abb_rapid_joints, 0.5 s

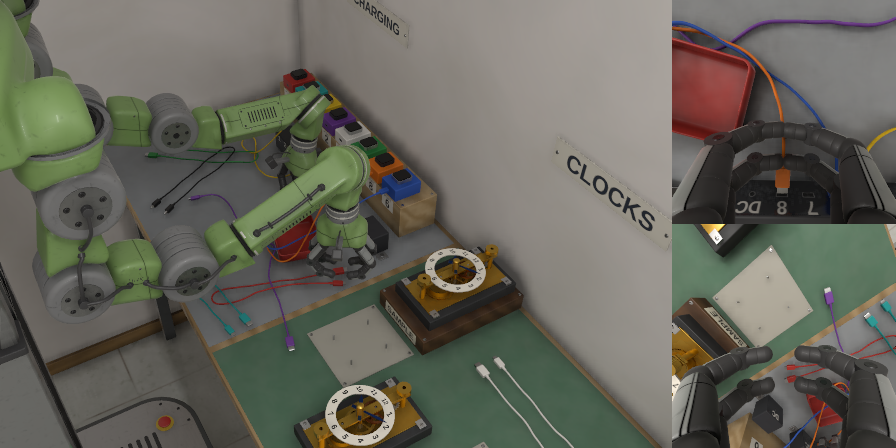R joints 0 -14 75 51 122 145 -23, 503 -198 946, 0 1 -100, -82 57 1, 21, tips 18 -18 131, 18 18 131, -18 18 130, -18 -18 130. L joints -4 28 29 30 139 122 52, 579 159 828, -18 0 -98, 0 100 0, 0, tips 18 4 131, 18 -4 131, -18 -7 129, -18 7 129. Torso joints 747. Base. Camera 16 -1043 1966, 36 64 -68, 87 -49 -1
T_ROB_R: MoveAbsJ [0.3,-14.3,75.1,50.8,122.4,145.4,-23.4], vmax, fine, tool0;
T_ROB_R: g_MoveTo 20.6;
T_ROB_R: Set_thumb [18.4,-18.4,130.8];
T_ROB_R: Set_index [18.4,18.3,130.6];
T_ROB_R: Set_middle [-18.4,18.1,130.4];
T_ROB_R: Set_ring [-18.4,-18.1,130.4];
T_ROB_L: MoveAbsJ [-4.1,28.1,29.4,30.3,138.7,121.7,52.2], vmax, fine, tool0;
T_ROB_L: g_MoveTo 0.0;
T_ROB_L: Set_thumb [18.1,4.3,130.6];
T_ROB_L: Set_index [18.4,-4.4,131.2];
T_ROB_L: Set_middle [-18.4,-7.4,129.0];
T_ROB_L: Set_ring [-18.4,6.9,129.1];
Set_torso [746.9];
Set_base [0.0,0.0,0.0];

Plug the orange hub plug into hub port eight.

T_ROB_R: Set_thumb [18.4,-18.3,130.8];
T_ROB_R: Set_index [18.4,18.4,130.6];
T_ROB_R: Set_middle [-18.4,18.0,130.5];
T_ROB_R: Set_ring [-18.4,-18.1,130.5];
T_ROB_L: MoveAbsJ [-4.1,30.3,26.3,30.1,140.6,118.2,54.1], vmax, fine, tool0;
T_ROB_L: Set_thumb [18.1,-19.7,108.6];
T_ROB_L: Set_index [18.4,30.5,95.3];
T_ROB_L: Set_middle [-18.4,23.6,100.0];
T_ROB_L: Set_ring [-18.4,-24.1,100.1];
